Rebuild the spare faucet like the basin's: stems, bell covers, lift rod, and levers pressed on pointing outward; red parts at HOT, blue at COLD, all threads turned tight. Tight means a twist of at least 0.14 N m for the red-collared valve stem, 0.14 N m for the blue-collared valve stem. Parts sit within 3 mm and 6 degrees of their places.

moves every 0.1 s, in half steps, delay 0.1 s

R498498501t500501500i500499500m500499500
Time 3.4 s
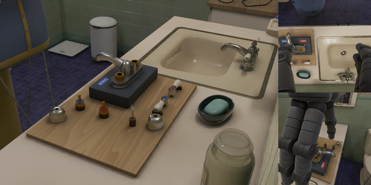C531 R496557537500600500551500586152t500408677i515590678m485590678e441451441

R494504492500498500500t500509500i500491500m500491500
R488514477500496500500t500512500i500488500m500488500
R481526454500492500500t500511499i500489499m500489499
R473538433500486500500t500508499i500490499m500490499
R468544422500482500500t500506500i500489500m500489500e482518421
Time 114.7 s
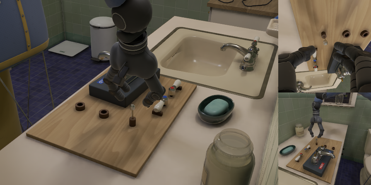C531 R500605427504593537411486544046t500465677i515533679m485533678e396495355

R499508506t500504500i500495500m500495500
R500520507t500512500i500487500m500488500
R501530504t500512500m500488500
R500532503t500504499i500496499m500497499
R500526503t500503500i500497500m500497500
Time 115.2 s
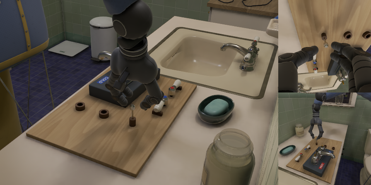C531 R500610428503593537411486544027t500475677i515523679m485524678e398497354

R498518504t500504499i500496499m500497499
Rt500508498i500493498m500493498
R498500501t500501500i500498500m500499500
Rt500498501i500502501
Ri500503501m500502501
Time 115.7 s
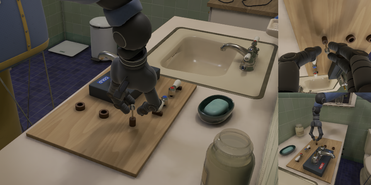C531 R500615428504593537411486544015t500481675i515518677m485519677e399500354

Rt500503500i500496500m500497500
Rt500504500m500496500
Rt500504500i500495500m500496500
Rt500504500i500495500m500496500
Rt500504500i500495500m500496500
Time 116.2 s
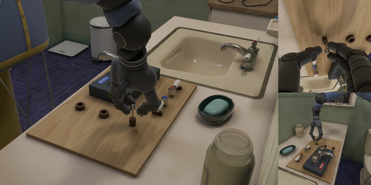C531 R500615428504593537411486544012t500482676i515515678m485517678e399500354

Rt500504500i500495500m500496500
Rt500504500i500495500m500496500
Rt500504500i500495500m500496500
Rt500499500m500495500
Rm500495500
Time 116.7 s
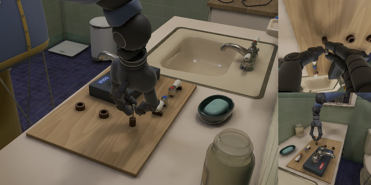C531 R500615428504593537411486544001t500487677i515509679m485512678e399500354

Rt500503499i500498499m500499499
Rt500505499i500497499m500499499
hold
hold
Ri500498499
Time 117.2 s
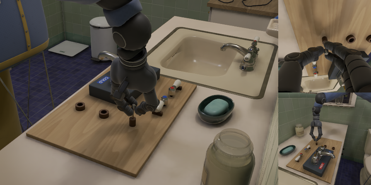C531 R500615428504593537411486544000t500487677i515507678m485511678e399500354

hold
hold
R500484503
R500472503
R500468503e494482505
R500468503
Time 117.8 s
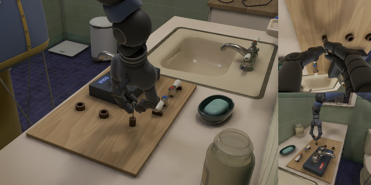C531 R500612427504593537411486544000t500487677i515507678m485511678e398499354

R500466503
R500464503
R500460503
R500460503
R500472503
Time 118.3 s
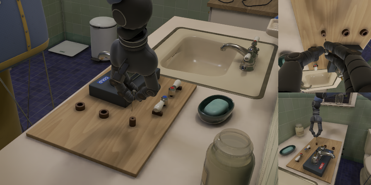C531 R500603428504593537411486544000t500488677i515507678m485511678e396494355

hold
hold
hold
R500476503
R499454508
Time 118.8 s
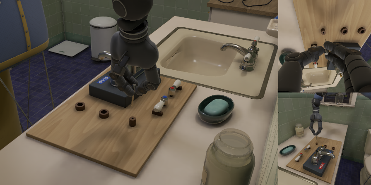C531 R500600427504593537411486544000t500488677i515507678m485511678e395492355

R499452533499494498500e505472516
R502462560498486497500e522470524
R502476588496478495500e540476531
R501490603496472495500e553482536
R500496609496468495500e561482542
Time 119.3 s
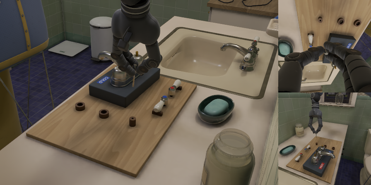C531 R500590439502593536407489535000t500488677i515507678m485511678e399485361

R500494609498468494500e561482547
R498494610498468494500e560484548
R500496602498472494500e557488548
R500496582499480496500e545492539
R498496558500488497500
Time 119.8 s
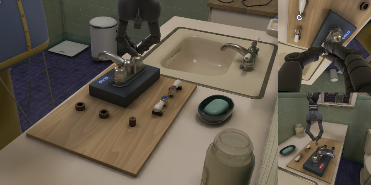C531 R500589469497595532400494506000t500488677i515507678m485511678e416479375

R498496531
R500498510
hold
hold
R500504500
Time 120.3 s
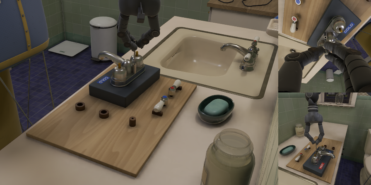C531 R500589476496595532400496501000t500488677i515507678m485511678e421478378

R499510498
R498510501
R499506506
R499502506
R499502506
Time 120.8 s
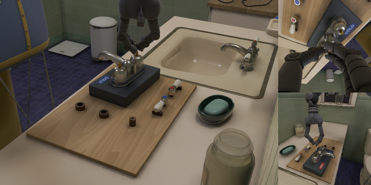C531 R501592476496595532400496501000t500488677i515507678m485511678e421479378

R499504506
R498504504
R500504503
R500504503
hold
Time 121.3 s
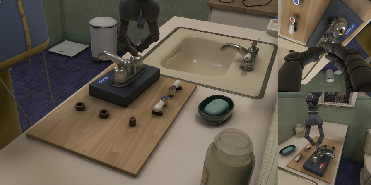C531 R500593476496595532400496501000t500488677i515507678m485511678e422480378

hold
hold
R500508503
R500520503
R500526503
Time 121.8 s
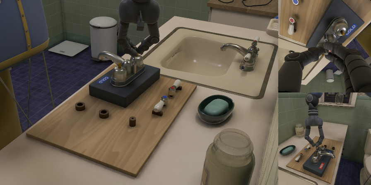C531 R500595476496595532400496501000t500488677i515507678m485511678e423481378

R500522503
R498512501
hold
hold
hold
Rt500502499i500500499m500499499
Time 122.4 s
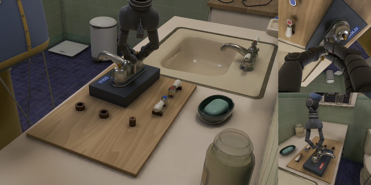C531 R500599476496594532400496501000t500488677i515507678m485511678e424484377

Rt500495500i500507500m500505500
Rt500489500i500515500m500511500
Rt500487500i500516500m500512500
Ri500514500m500510500
Ri500507500m500505500
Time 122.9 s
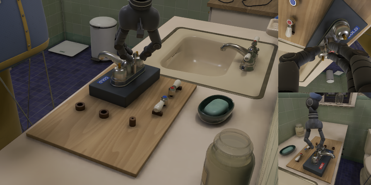C531 R500599476496595532400496501022t500476677i515521678m485522678e424484377

Ri500502500m500501500
hold
R500488503498502501500
R500468503e493482508
R508452497495510504500e489470513
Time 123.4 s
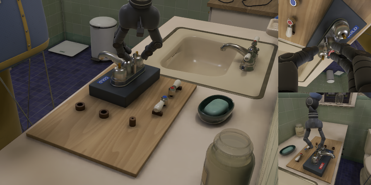C531 R500598476496595532400495502028t500474677i515525678m485525678e424483377

R518446484490522507500e494468519
R532472472487534509500e508480521
R542516459484542512500e529500523
R549550452481548514500e543516525
R551564448478556514500e551526530
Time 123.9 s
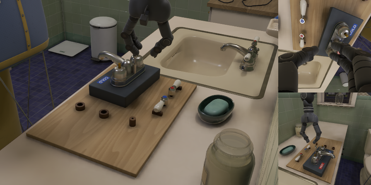C531 R509593468496597523406489531028t500474677i515525678m485525678e425477383

R551566448477556509500e553532528
R551564448478552506500e550534525
R541558458482542503500e544534520
R526550474488528501500
R510534490493514500500
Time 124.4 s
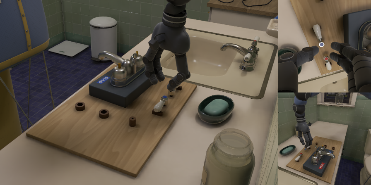C531 R522611454495600508431490572028t500474677i515525678m485524678e438485389

R503514498
hold
hold
hold
R498518504
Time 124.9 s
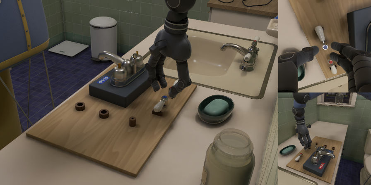C531 R523614453495600506434492575028t500474677i515525678m485524678e441488390

R498536504
R500540503
R502532503
R498516504
R498502504
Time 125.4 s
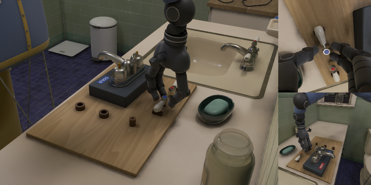C531 R523623453495600506434492575028t500474677i515525678m485524678e443493389

R500496503
hold
Rt500504500i500497500m500496500
Rt500505500i500496500m500495500
Rt500505500i500496500m500495500
Rt500505500i500496500m500495500
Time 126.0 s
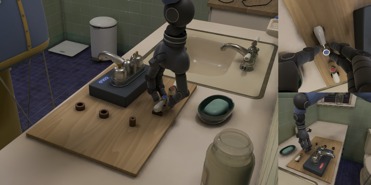C531 R523623453495600506434492575023t500477677i515523678m485522678e443494389

Rt500505500i500496500m500495500
Rt500505500i500496500m500495500
Rt500500499i500496500m500499500
Rt500499499i500496500
Rt500499500i500496500
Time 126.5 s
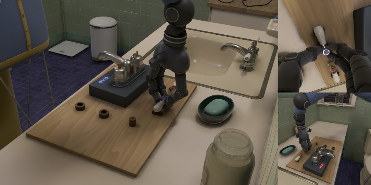C531 R523623453495600506434492575013t500482677i515517678m485517679e443494389

Ri500495500
Rt500505499i500497499m500494498
Rt500515494i500490496m500486495
Rt500523489i500483492m500480492
Rt500518491i500486493m500484493
Rt500518492i500486494m500483493
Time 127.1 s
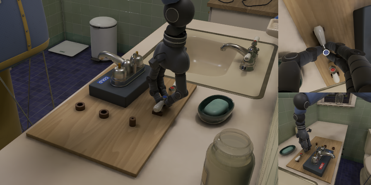C531 R523623453495600506434492575008t500484676i515513677m485515678e443494389

hold
hold
R500474503
R500452503e490474507
R498444501t500519492i500486494m500482493e487466509
R498450501t500518492
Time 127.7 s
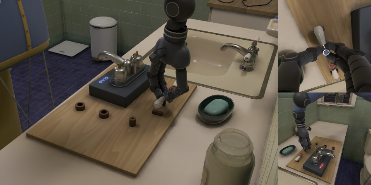C531 R523618453495600506434492575008t500484676i515512677m485515678e442491390

R500470503t500519491
R500490503t500522490i500484493m500480492
Rt500525488i500482492m500478490
Rt500520491i500485494m500482492
R498494504t500517492i500487495m500483493
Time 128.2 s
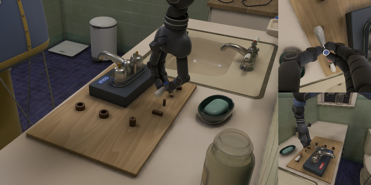C531 R523612453495600506434492575007t500484676i515512677m485515678e440486391

R492476506
R481458509
R454450521500502500500
R427452536500504500500
R413452541501506502500t500519491i500486494m500482492e457472479
